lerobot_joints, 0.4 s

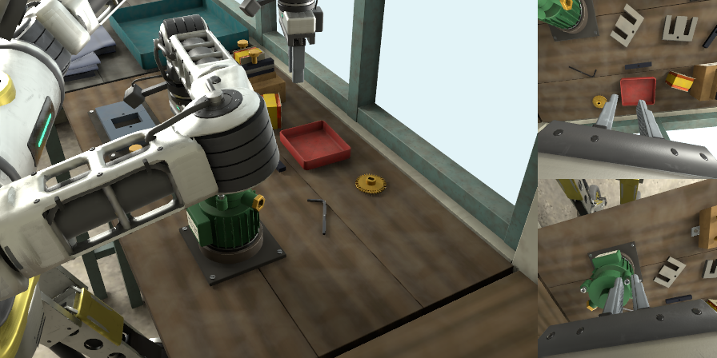R joints 101 -11 -91 92 -79 86 -96, 289 138 160, 0 0 -100, -33 94 0, 15. L joints 121 54 -116 89 108 -90 31, 474 321 216, 0 0 -100, 0 100 0, 34. Torso joints 373. Base. Camera 326 -605 679, 8 79 -60, 99 -12 -3
{"right_j1.pos": 101.3, "right_j2.pos": -10.7, "right_j3.pos": -90.9, "right_j4.pos": 92.5, "right_j5.pos": -79.2, "right_j6.pos": 86.4, "right_j7.pos": -96.5, "right_grip.pos": 13, "left_j1.pos": 121.1, "left_j2.pos": 53.9, "left_j3.pos": -116.0, "left_j4.pos": 88.7, "left_j5.pos": 107.9, "left_j6.pos": -90.4, "left_j7.pos": 30.9, "left_grip.pos": 31, "t1.pos": 372.8, "forward.pos": 0.0, "left.pos": 0.0, "turn_left.pos": 0.0}

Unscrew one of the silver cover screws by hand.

{"right_j1.pos": 104.4, "right_j2.pos": -10.9, "right_j3.pos": -93.4, "right_j4.pos": 92.4, "right_j5.pos": -76.2, "right_j6.pos": 83.5, "right_j7.pos": -41.9, "right_grip.pos": 13, "left_j1.pos": 121.1, "left_j2.pos": 54.0, "left_j3.pos": -116.0, "left_j4.pos": 88.7, "left_j5.pos": 107.9, "left_j6.pos": -90.4, "left_j7.pos": 30.9, "left_grip.pos": 31, "t1.pos": 372.8, "forward.pos": 0.0, "left.pos": 0.0, "turn_left.pos": 0.0}
